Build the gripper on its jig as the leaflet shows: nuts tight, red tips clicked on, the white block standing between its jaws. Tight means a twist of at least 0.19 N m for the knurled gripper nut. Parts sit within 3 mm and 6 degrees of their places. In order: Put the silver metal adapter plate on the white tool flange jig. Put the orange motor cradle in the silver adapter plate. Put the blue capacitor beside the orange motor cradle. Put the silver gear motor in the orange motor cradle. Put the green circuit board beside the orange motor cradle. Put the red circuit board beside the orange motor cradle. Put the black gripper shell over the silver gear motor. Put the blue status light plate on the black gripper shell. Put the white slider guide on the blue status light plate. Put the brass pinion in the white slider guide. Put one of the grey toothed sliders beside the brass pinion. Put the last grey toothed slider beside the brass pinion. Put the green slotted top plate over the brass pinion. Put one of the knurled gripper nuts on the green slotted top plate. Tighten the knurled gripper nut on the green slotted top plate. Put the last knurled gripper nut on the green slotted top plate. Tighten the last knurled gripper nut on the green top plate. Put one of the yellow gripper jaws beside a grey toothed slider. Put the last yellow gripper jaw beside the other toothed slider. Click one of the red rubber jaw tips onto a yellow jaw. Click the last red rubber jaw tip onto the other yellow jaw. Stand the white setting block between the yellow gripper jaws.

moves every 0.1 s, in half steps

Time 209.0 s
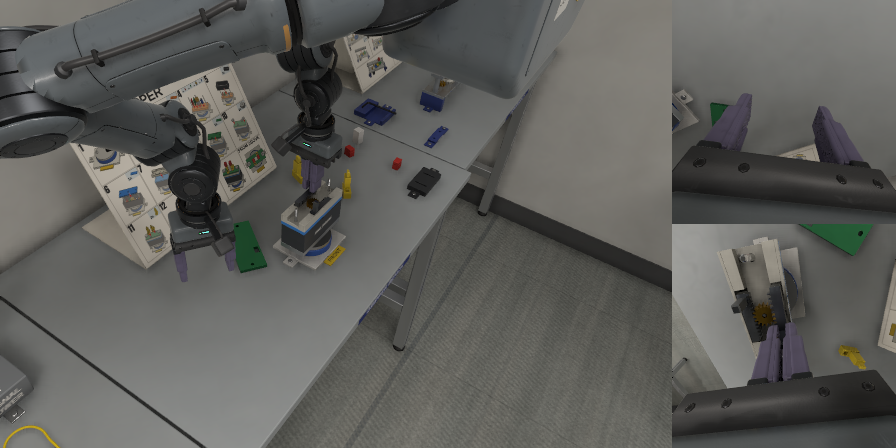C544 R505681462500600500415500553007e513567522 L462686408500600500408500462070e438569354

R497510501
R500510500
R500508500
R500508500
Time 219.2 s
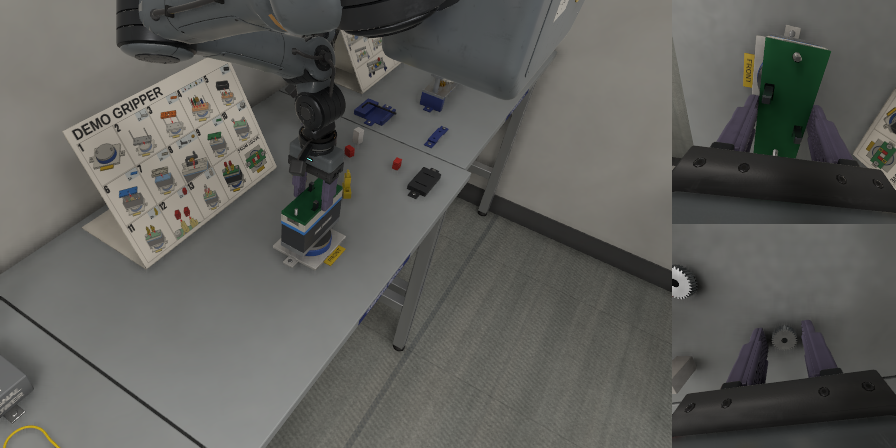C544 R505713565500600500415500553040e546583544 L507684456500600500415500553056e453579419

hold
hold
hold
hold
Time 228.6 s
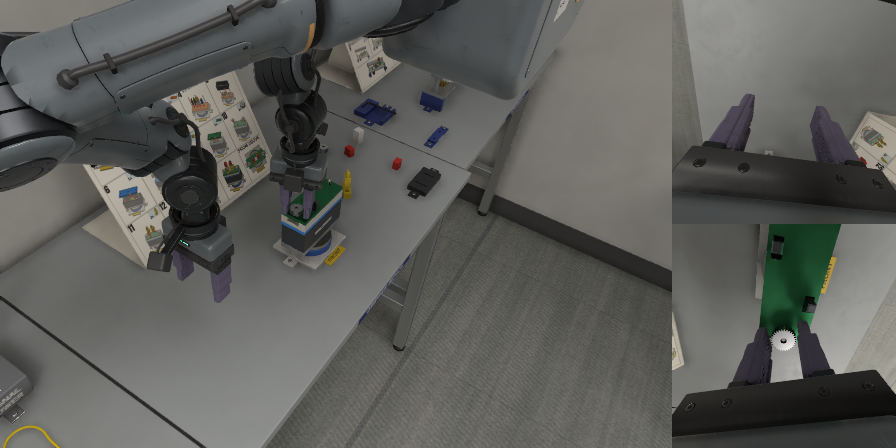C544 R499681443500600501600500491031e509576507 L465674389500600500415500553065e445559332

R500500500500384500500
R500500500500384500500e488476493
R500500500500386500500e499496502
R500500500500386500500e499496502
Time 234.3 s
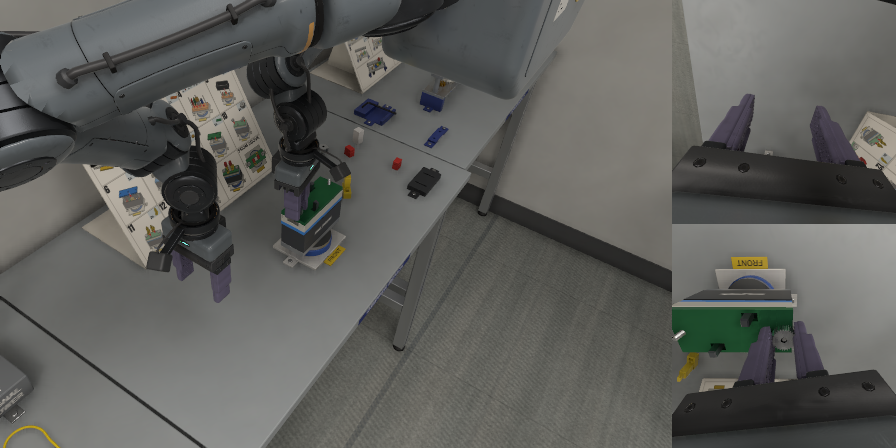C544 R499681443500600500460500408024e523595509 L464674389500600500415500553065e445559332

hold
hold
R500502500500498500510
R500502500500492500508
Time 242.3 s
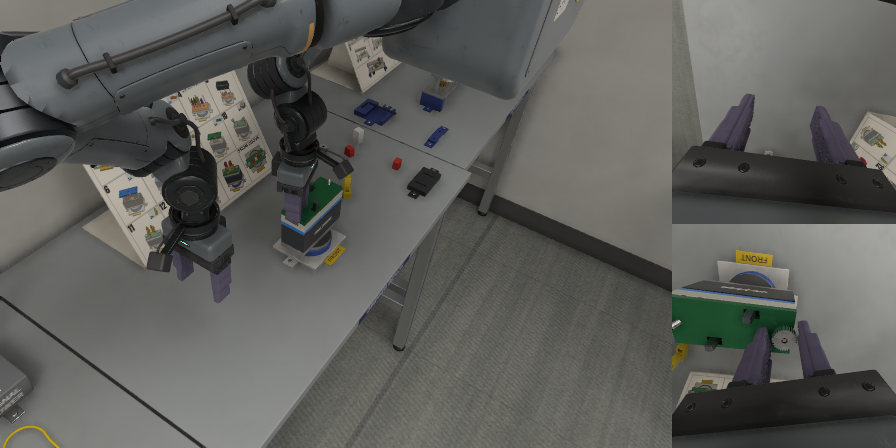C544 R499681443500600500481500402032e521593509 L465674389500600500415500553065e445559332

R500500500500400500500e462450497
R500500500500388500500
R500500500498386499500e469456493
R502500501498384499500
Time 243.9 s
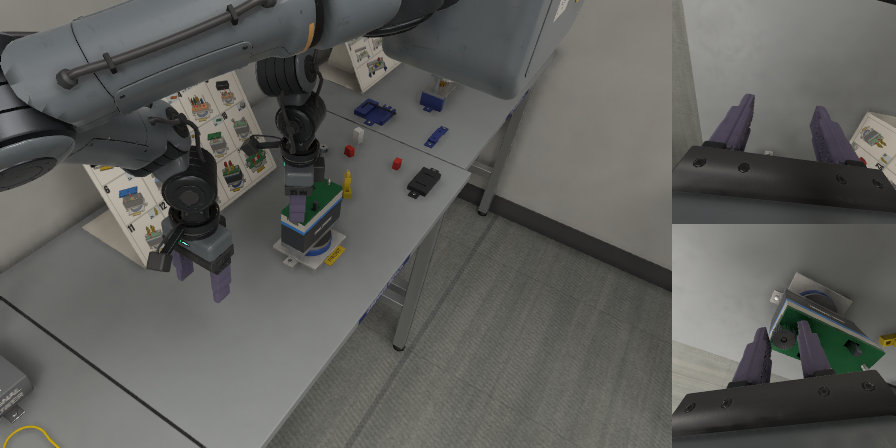C544 R499681443500600500483500599032e507572505 L464674389500600500415500553065e445559332

R500500500500384500500e498494499
R500500500500384500500e502502504
R500500500500386500500e502504504
R500500500500384500500e501502503
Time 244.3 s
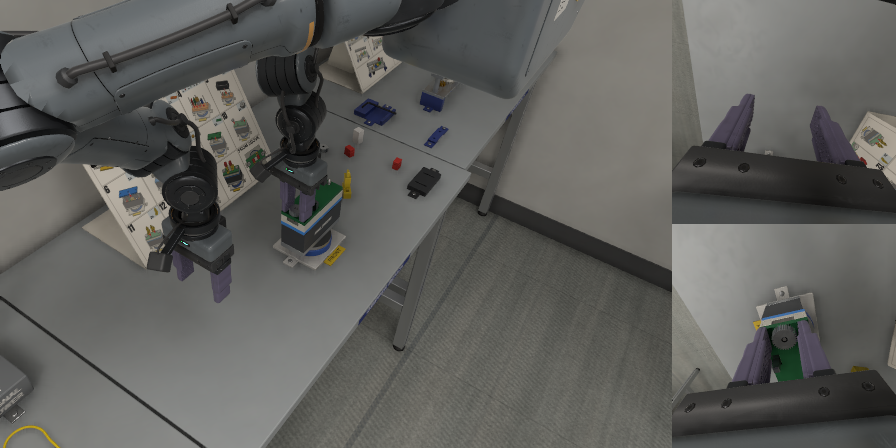C544 R499681443500600500413500549032e507572505 L465674389500600500415500553065e445559332

R498500499498384499500e499498502
R500500500498384499500e500500500
R500500500500384500500e503506502
R501500498500384500500
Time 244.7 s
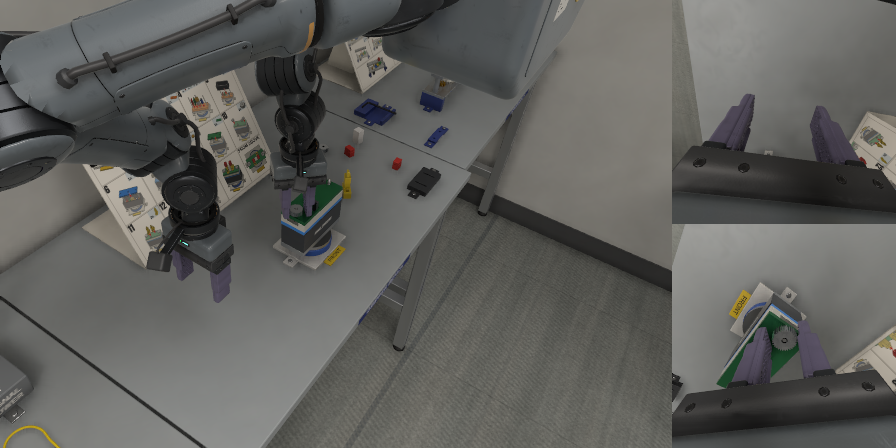C544 R499681443500600500407500464032e507572505 L464674389500600500415500553065e445559332

R500500500500386500500e483468482
R499498502500384500500
R502500501500392500500
R500500500500434500500
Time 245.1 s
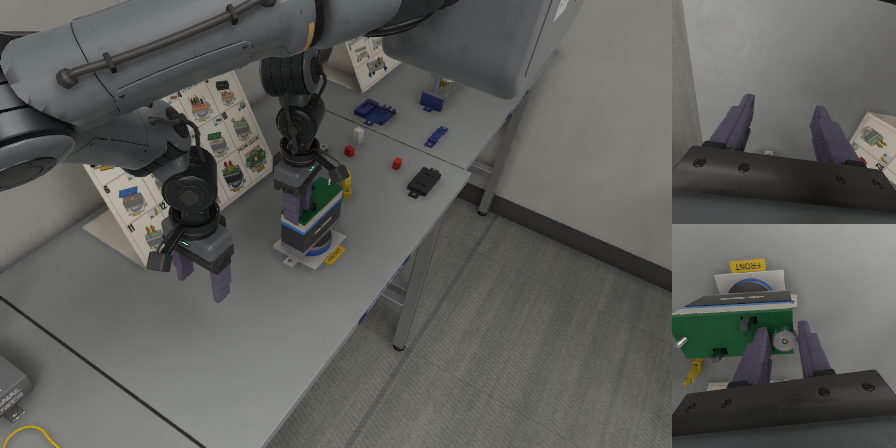C544 R499681443500600500462500407032e503564500 L464674389500600500415500553065e445559332

R500500500500478500500
hold
hold
R498498499500502500486
R498500499500506500500
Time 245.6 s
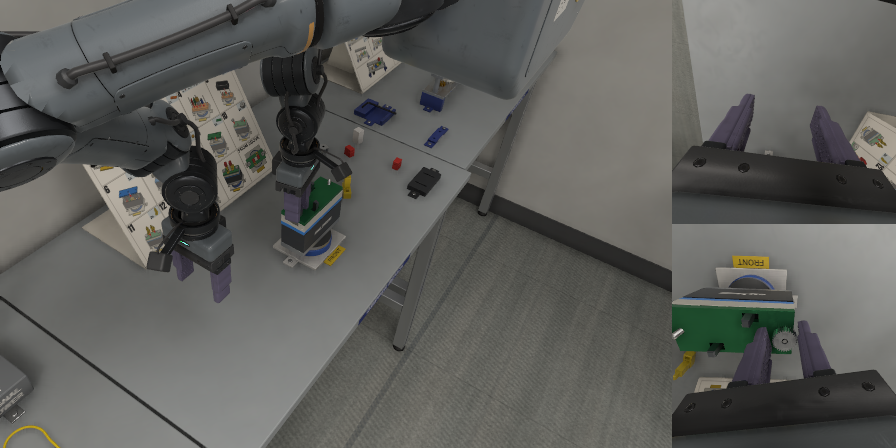C544 R499681443500600500465500406032e502563499 L464674389500600500415500553065e445559332

R500500500500520500500
R500500500500538500500
R500500500500570500500
R500500500500600500500
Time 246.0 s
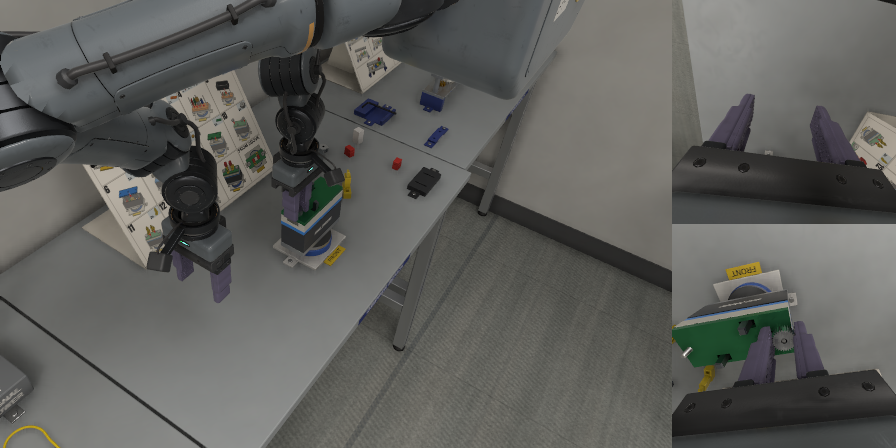C544 R499681443500600500438500422024e504566501 L464674389500600500415500553065e445559332

R500500500500612500492
R502500501500614500500
R502500501500616500500
R502500501500616500500
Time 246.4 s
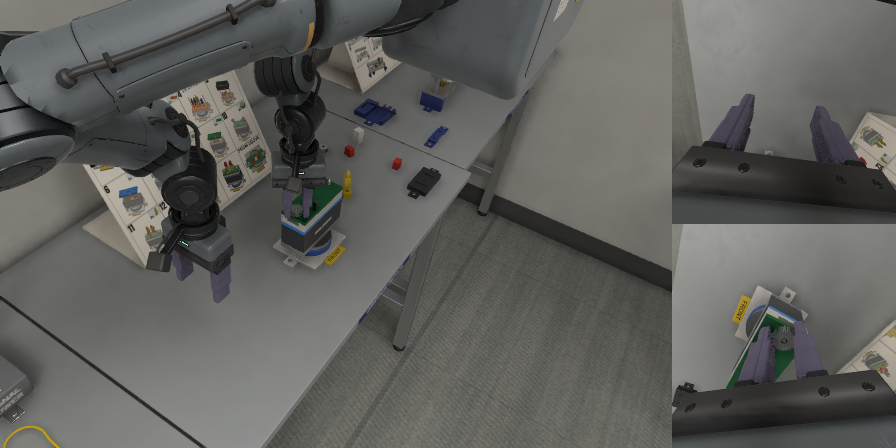C544 R499681443500600500400500497024e509576506 L464674389500600500415500553065e445559332

R502500501500614500500
R500500500499614502500
R500500500500616500500
R502500501500616500500
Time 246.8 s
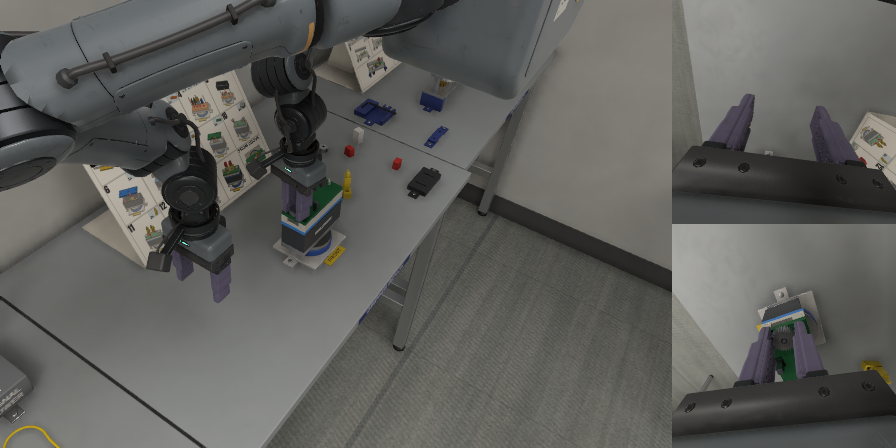C544 R499681443500600500434500575024e515585509 L464674389500600500415500553065e445559332

R502500501500616500500e514518504
R502500501500616500500e500500500
R502500501500614500500e498500499
R502500501500614500500e498500499
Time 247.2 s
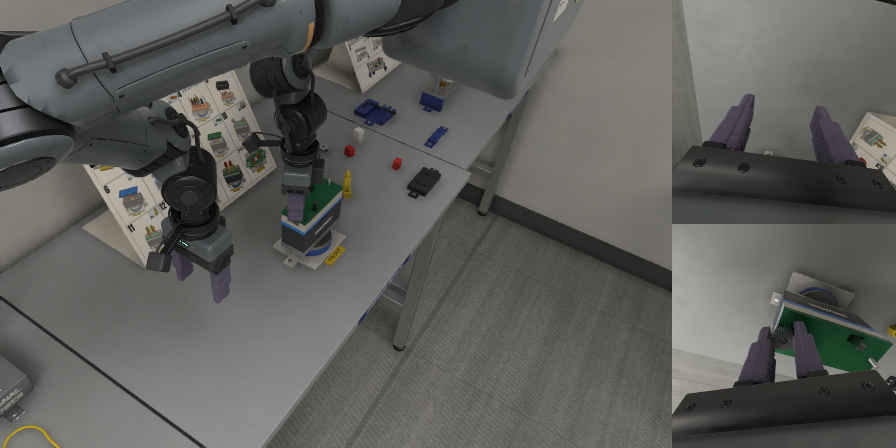C544 R499681443500600500516500599024e517587510 L464674389500600500415500553065e445559332

R502500501500616500500e497494498
R500500500500616500500e498496499
R500500500500616500500e498500499
R500500500500616500500e497498498
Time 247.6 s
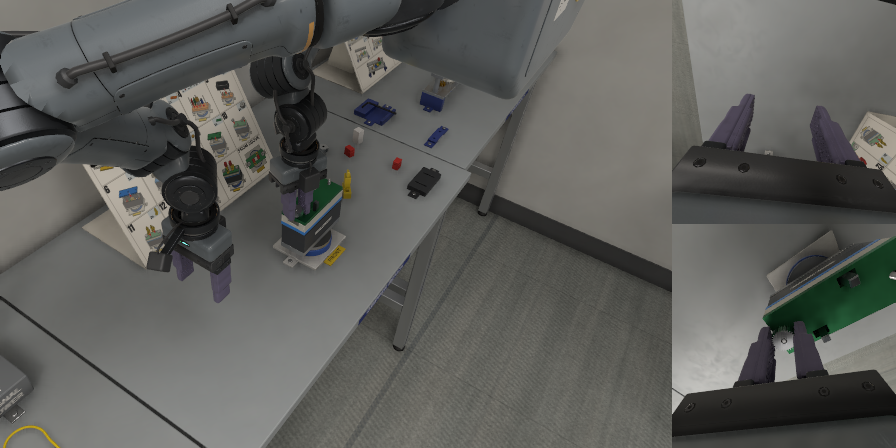C544 R499681443500600500586500550024e516587509 L465674389500600500415500553065e445559332

R500500500500616500500e503502499
R500500500500616500500e503502499
R500500500500616500500e497498498
R500500500500616500500e498500499
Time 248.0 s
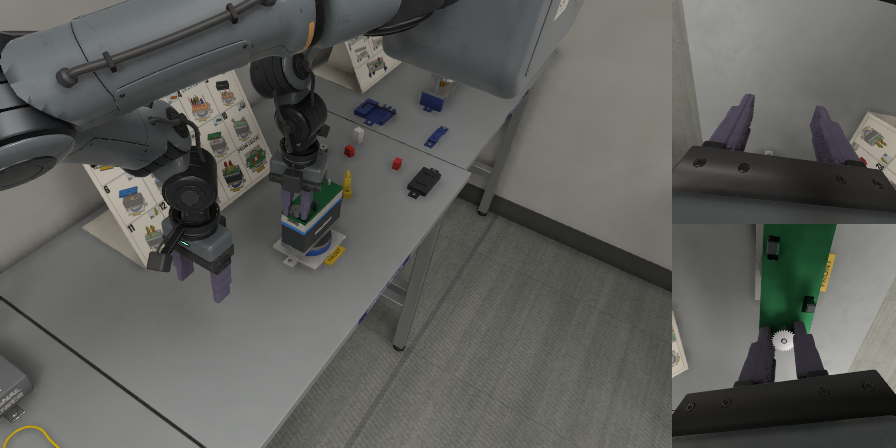C544 R499681443500600500594500465024e516587509 L465674389500600500415500553065e445559332

R500500500500616500500e500500500
R500500500500616500500e497496498
R500500500500614500500e504506500
R500500500500614500500
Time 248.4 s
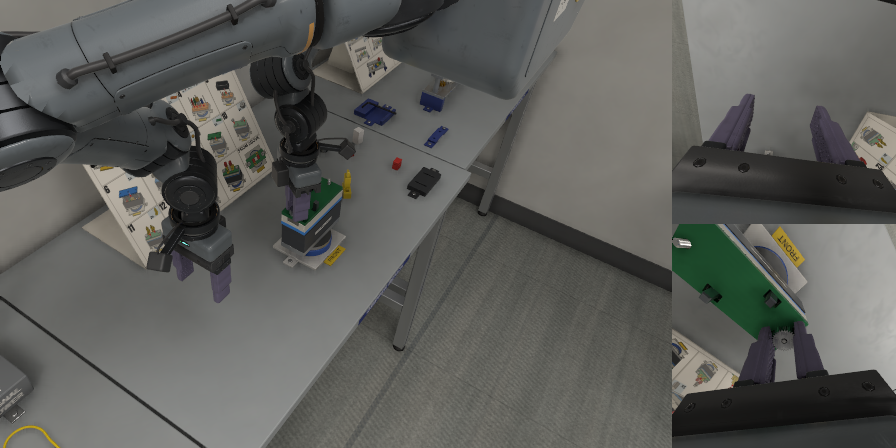C544 R499682443500600500533500406024e517587509 L464674389500600500415500553065e445559332

R500500500500616500500
R500500500500608500500e523530500
R500500500500568500500
hold
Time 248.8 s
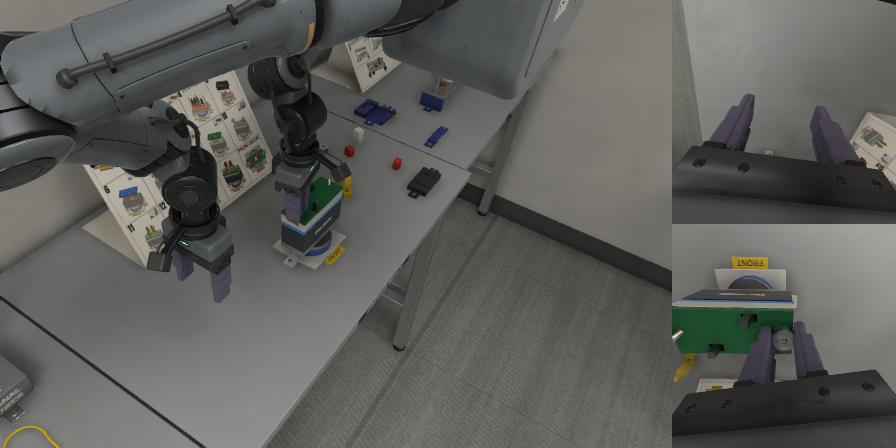C544 R499682443500600500461500408024e521593510 L465674389500600500415500553065e445559332

hold
R500500500500500500500
R500500500500500500510
R500500500500498500508
R500500500500494500500
R500500500500482500500
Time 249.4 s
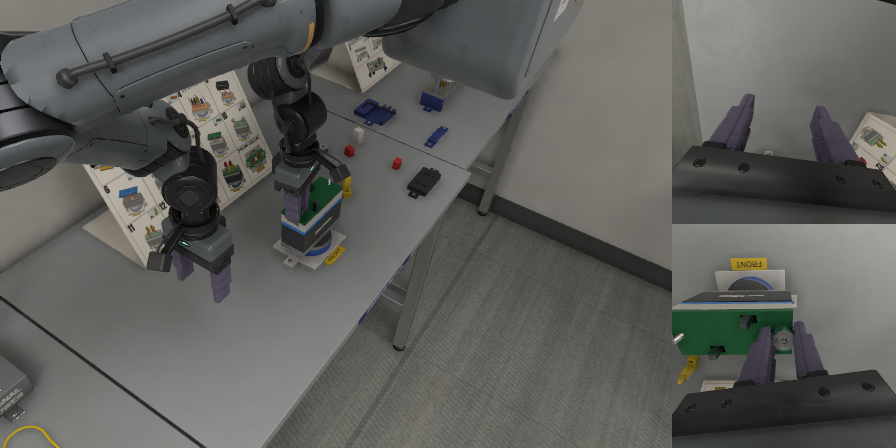C544 R499682443500600500462500408024e521593510 L464674389500600500415500553065e445559332

R500498500500464500500
R500498500500432500500
R500500500500404500500e477470500
R500500500500394500500
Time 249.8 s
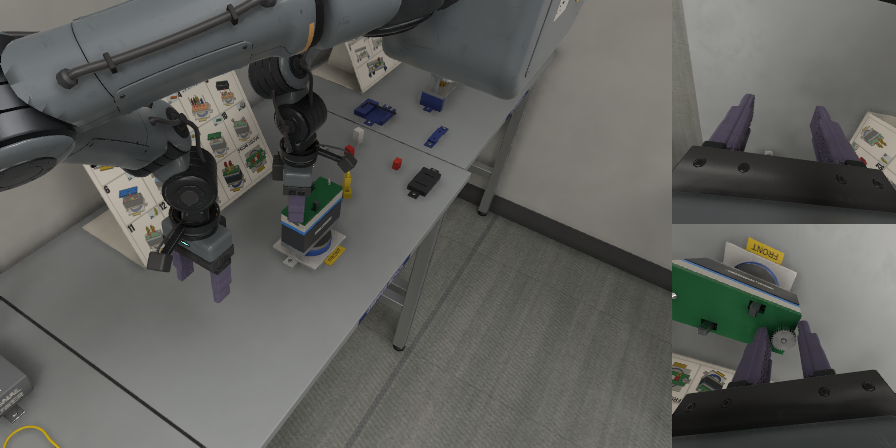C544 R499681443500600500510500401032e518589509 L465674389500600500415500553065e445559332

R499500502500392500500
R500500500500392500500e474462493
R500500500500392500500
R499500502500392500500
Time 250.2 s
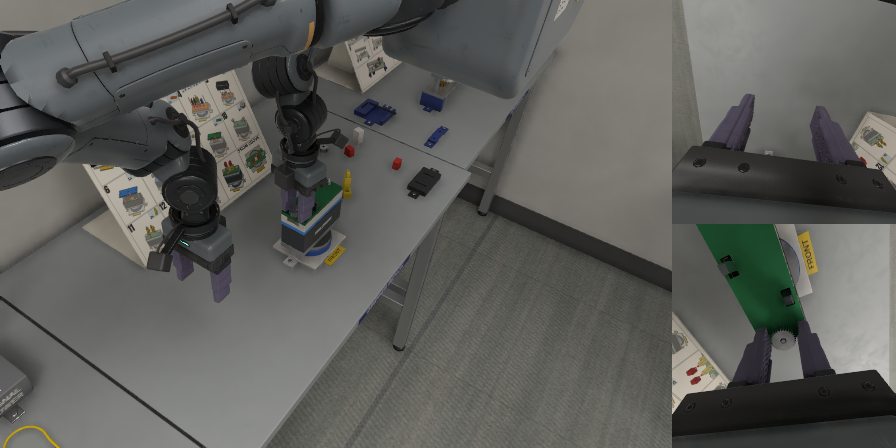C544 R499682443500600500580500440032e513581508 L464674389500600500415500553065e445559332

R500500500500392500500e473460486
R500498500500390500500
R500498500500398500500
R500500500500438500500e494490494
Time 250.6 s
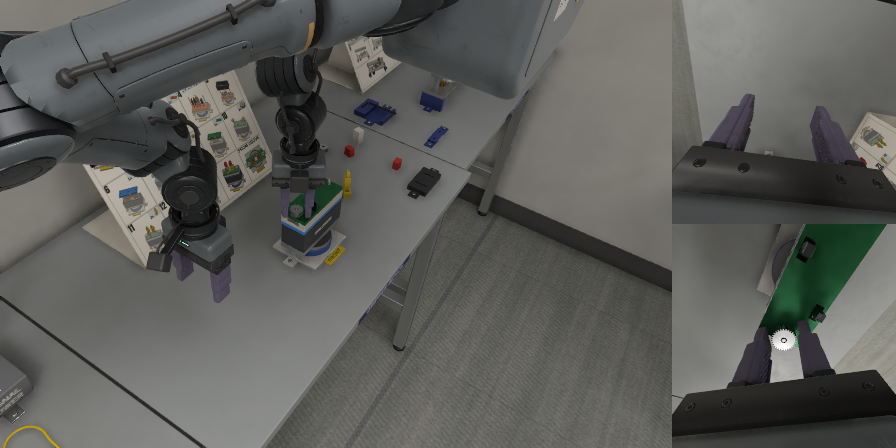C544 R499681443499600500599501517032e507573505 L464674389500600500415500553065e445559332

R500500500500480500500
hold
R500500500500500500500
hold
R500500500500500500486
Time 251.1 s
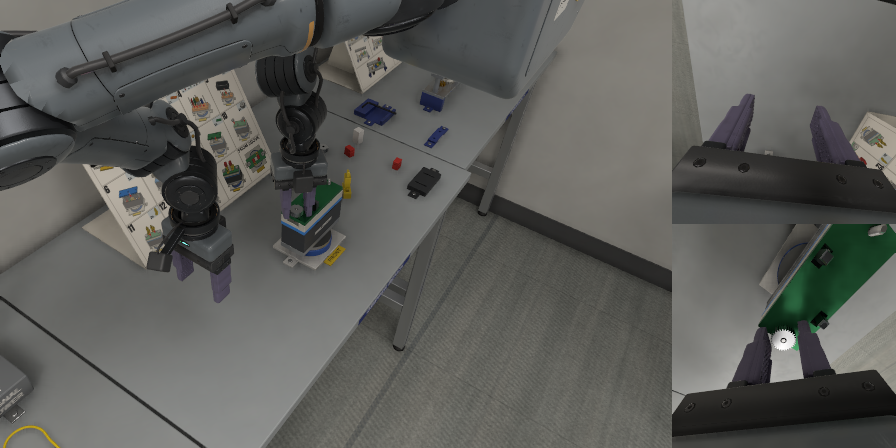C544 R499681443499600500597500526032e508573505 L464674389500600500415500553065e445559332

R500500500500502500500
R500500500500508500500
R500500500500520500500
R500500500500536500500
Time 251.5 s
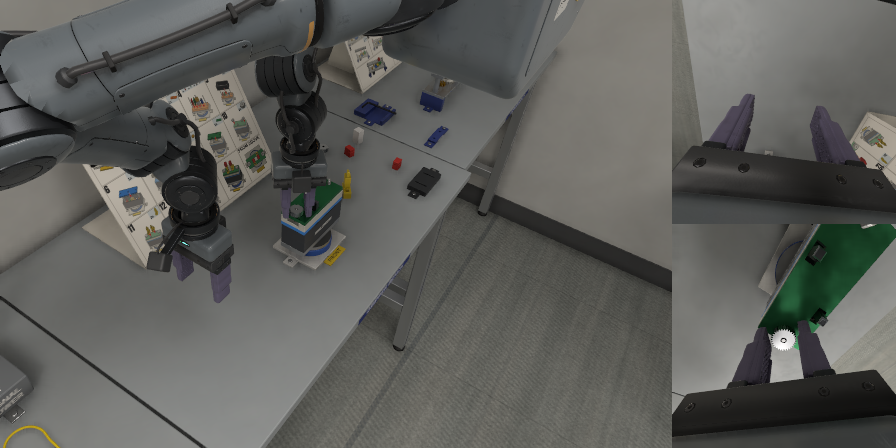C544 R499681443500600500599500515032e508574506 L464674389500600500415500553065e445559332

R500500500500564500500
R500500500500588500500
R500500500500600500500e520534510
R500500500500602500500
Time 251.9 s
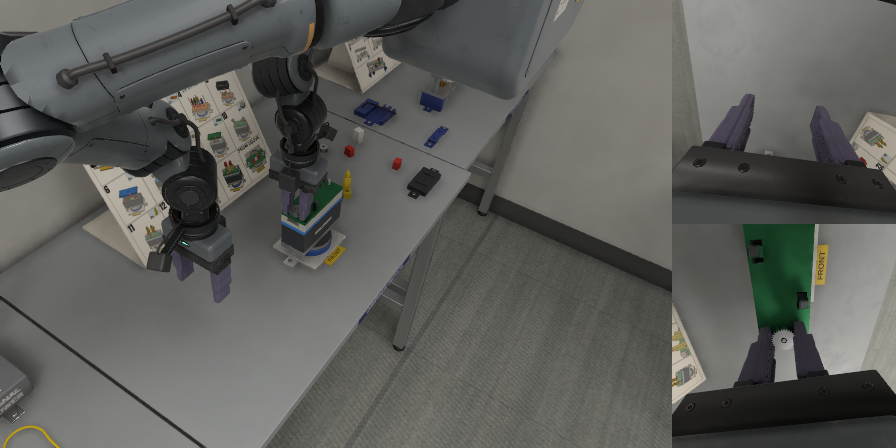C544 R499681443500600501587500450024e512581508 L464674389500600500415500553065e445559332

R500500500500604500492
R500500500500604500500e524530508
R500500500500604500500e510510504
R500500500500598500500e505506503
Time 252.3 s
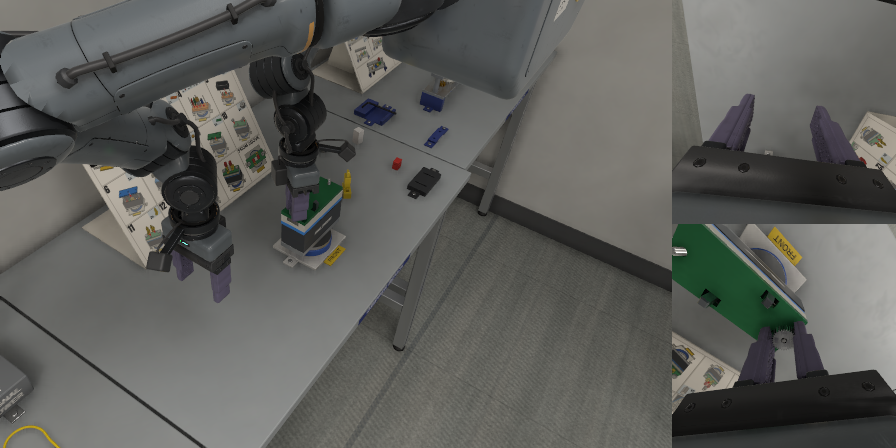C544 R499681443500600501527500404024e516586509 L464674389500600500415500553065e445559332

R500500500500560500500
R500500500500522500500
hold
hold
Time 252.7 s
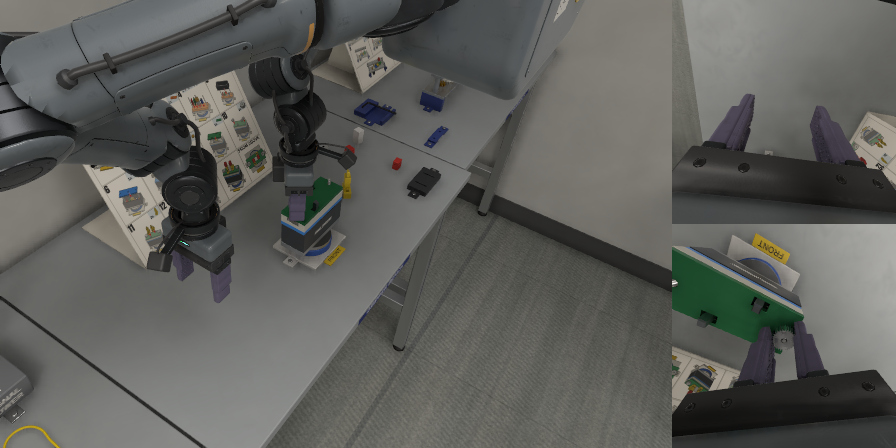C544 R499681443500600500510500401025e517588509 L464674389500600500415500553065e445559332

R500500500500520500500
R500500500500538500500
R500500500500542500500
R500500500500538500500
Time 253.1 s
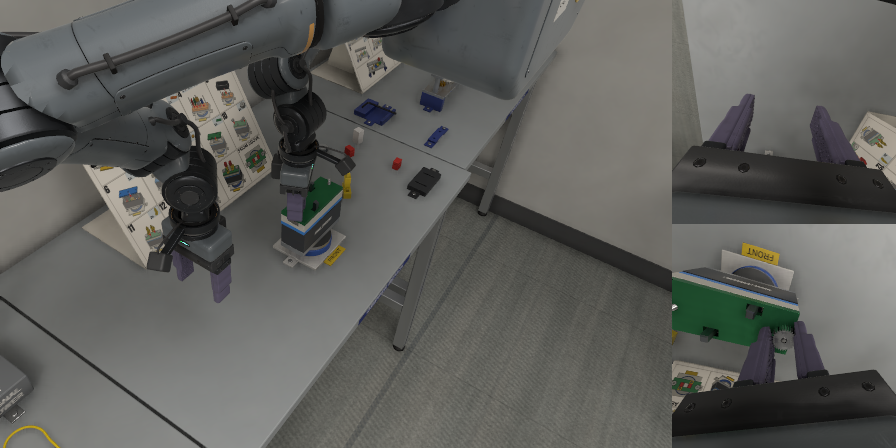C544 R499681443501600500485500401025e518590509 L464674389500600500415500553065e445559332

R500500500500524500500
R500500500
hold
hold
R500500500500502500516
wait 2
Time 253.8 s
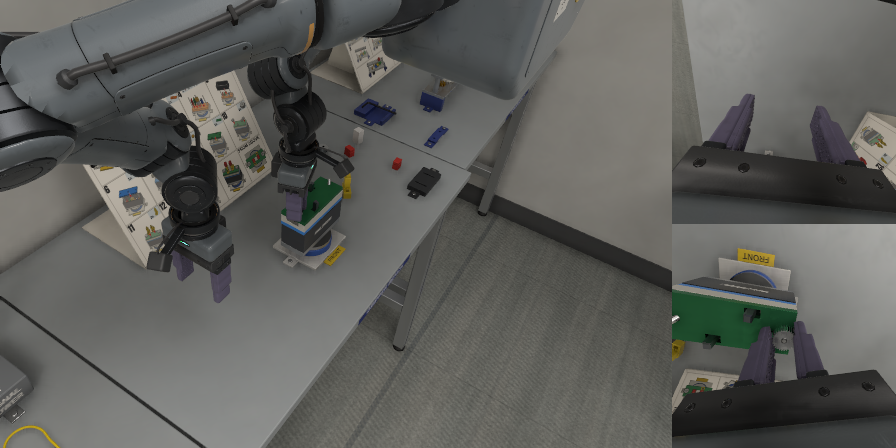C544 R499681443501600500478500402024e519591509 L464674389500600500415500553065e445559332

hold
hold
hold
R501488503e494488506
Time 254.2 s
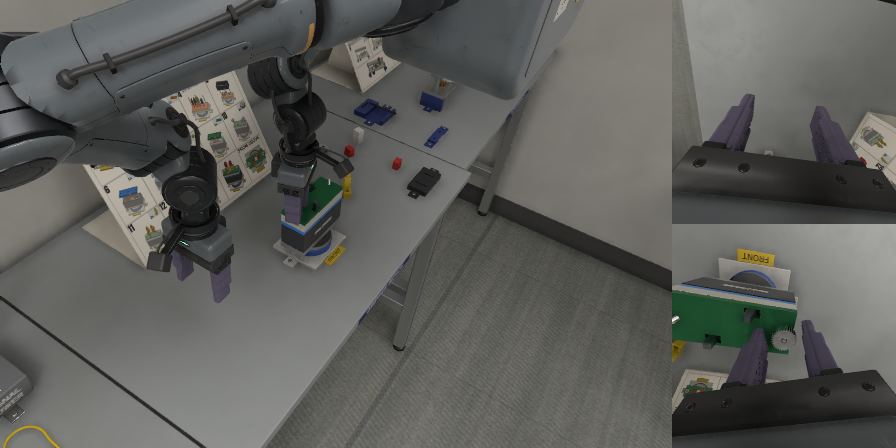C544 R499681443501600500478500402040e519591509 L464674389500600500415500553065e445559332

R501464506e484470511
R501450522500492500500e488462528
R506448548500480500500e502462550
R511468577500460500500e519464573
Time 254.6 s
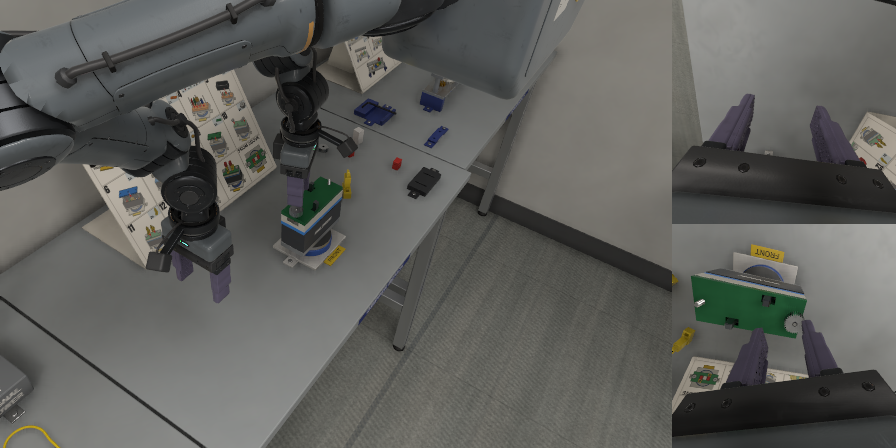C544 R499672448500600500485500401040e518584516 L464674389500600500415500553065e445559332

R514498603500434500500e535464588
R516520615500418500500e547466591
R516530618500410500500e553466585
R516536618500406500500e554464576
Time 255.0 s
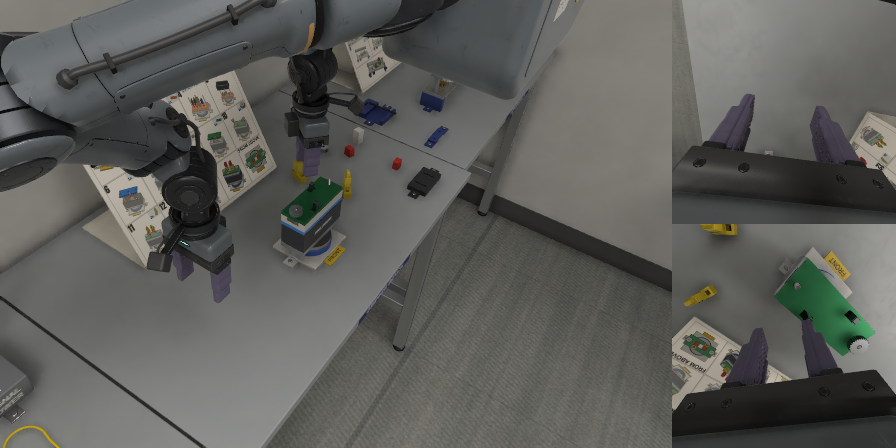C544 R503675472500600500541500409040e527576535 L464674389500600500415500553065e445559332

R516536618500406500500e553462566
R516536618500406500500e551462558
R515536617500406500500e548464548
R516536618500406500500e541464540
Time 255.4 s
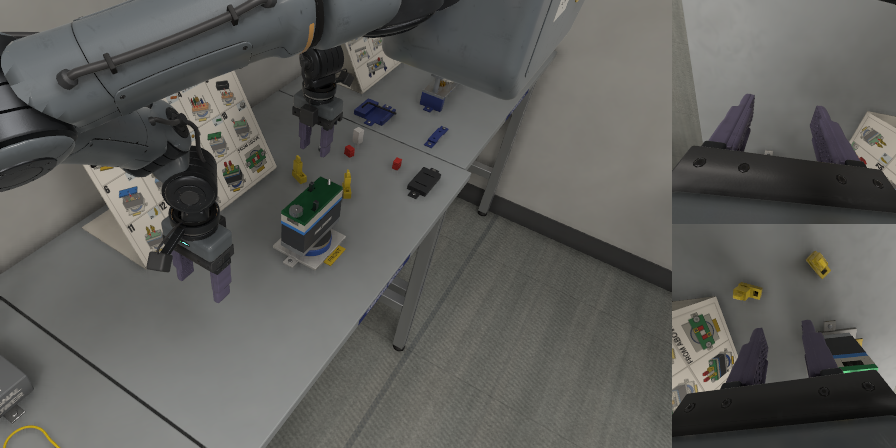C544 R507683499500600500591500459040e539568548 L465674389500600500415500553065e445559332

R516534618500404500500
R515534617500406500500
R515538613500410500500
R512548602500420500500e526506511
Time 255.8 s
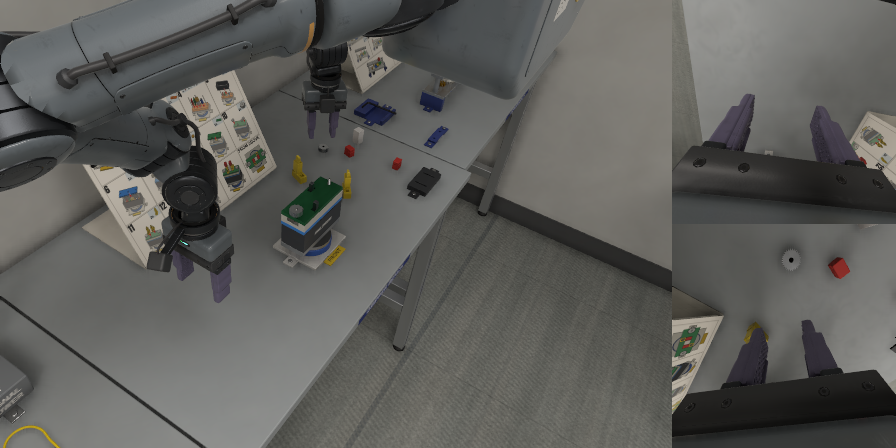C544 R510691524500600500596500528040e545562553 L464674389500600500415500553065e445559332

R509562588502438501500e531540503 L500500500
R508570564500460500500e528556494
R508564533500482500500e522556488
R503544511501494503500e514542490
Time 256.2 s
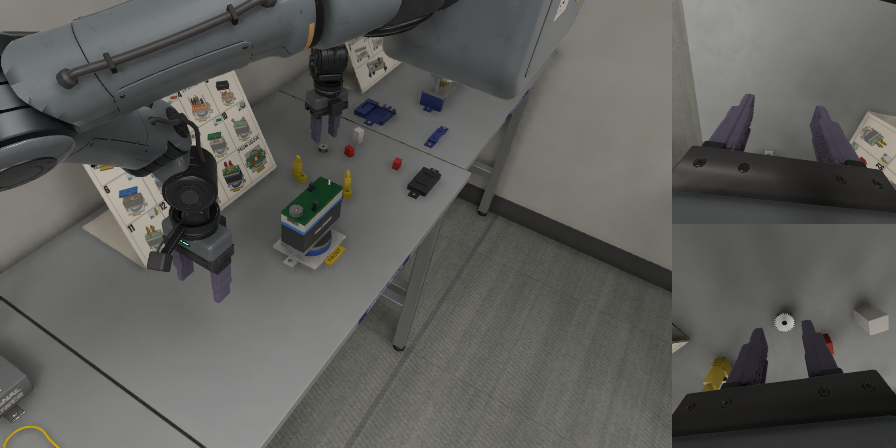C544 R512705539500600500582500557040e551572552 L464674389500600500415500553065e445559332

Re503518495
R499504502
hold
R501500498
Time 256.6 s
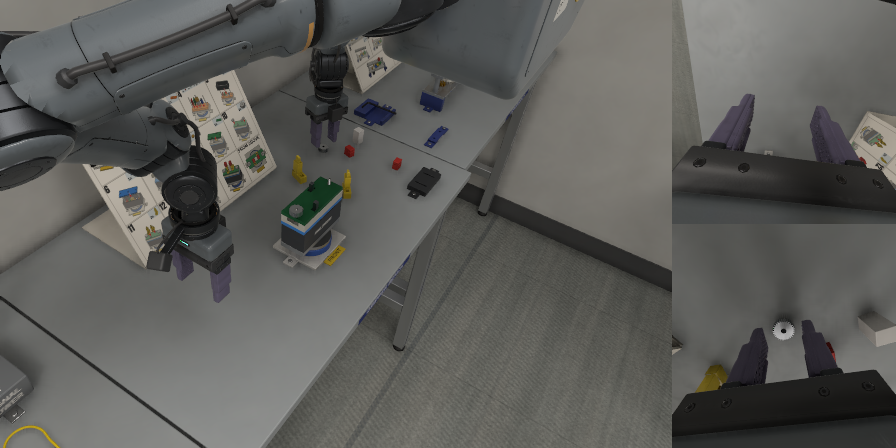C544 R512707539499600500582500557040e551575552 L464674389500600500415500553065e445559332

R501506498
R500520500e505524491
R499528497e510536487
R501526498e507530488
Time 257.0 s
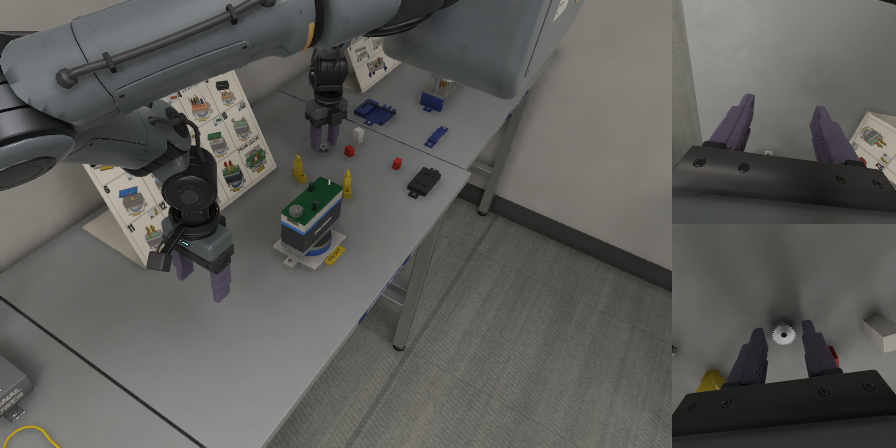C544 R512711539499600500582500557040e552579550 L464674389500600500415500553065e445559332

R499516502e503518492
R499506502500500500500e500510496
hold
hold
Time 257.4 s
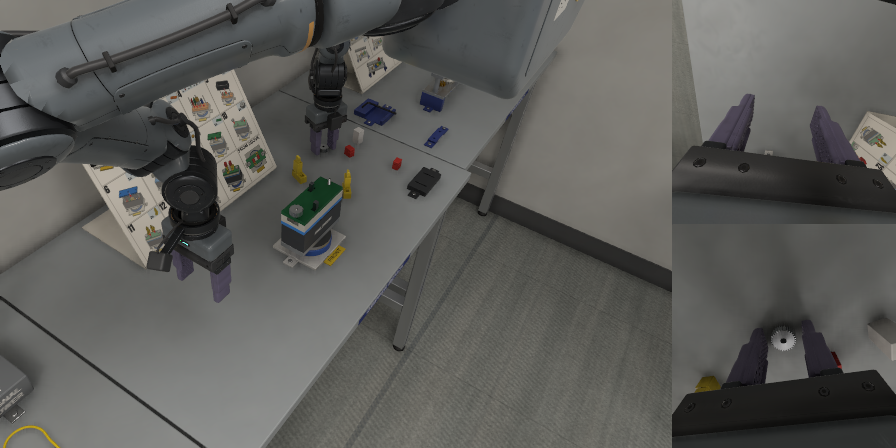C544 R512713539500600500582500557040e553581549 L464674389500600500415500553065e445559332

hold
R500500500500500500476
hold
hold
hold
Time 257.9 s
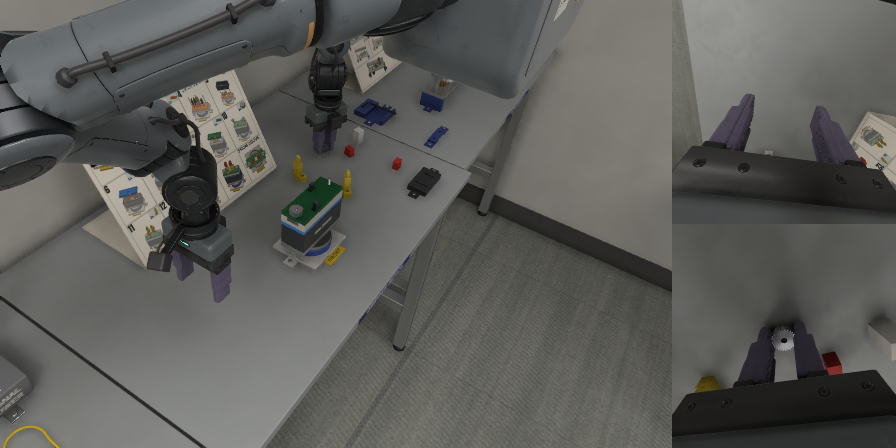C544 R512713539500600500582500557024e553581549 L464674389500600500415500553065e445559332

hold
hold
R498494499
R498480499500500500490
R500458493500496500500
